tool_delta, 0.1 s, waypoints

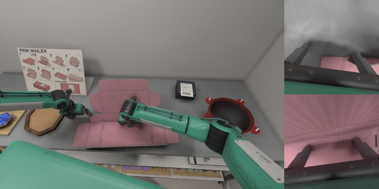R -58 706 388, 0 98 20, 100 0 2, 108. L -355 689 423, 12 98 16, 99 -12 1, 110. Base. Head 16 49. Camera 1522, 0 76 66, 100 0 0

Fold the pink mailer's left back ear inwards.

R498501511501501499499 L470501501500516500500 B500500500 E502501
